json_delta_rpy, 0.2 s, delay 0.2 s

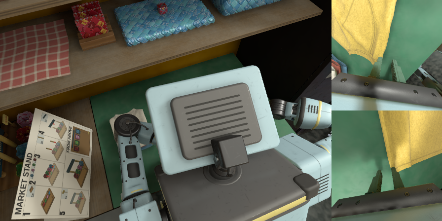R 368 -377 31, 35 7 -93, 91 22 36, 26. L 287 -3 31, 34 8 -94, -91 -21 -35, 26. Base. Camera 28 174 980, 50 -15 -86, -35 -94 -4

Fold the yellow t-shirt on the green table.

{"right": {"position": {"x": -3.0, "y": -0.3, "z": 8.2}, "rotation": {"roll": -0.6, "pitch": 2.2, "yaw": 0.0}}, "left": {"position": {"x": -3.5, "y": -0.5, "z": 8.6}, "rotation": {"roll": -0.4, "pitch": 1.9, "yaw": 0.0}}}
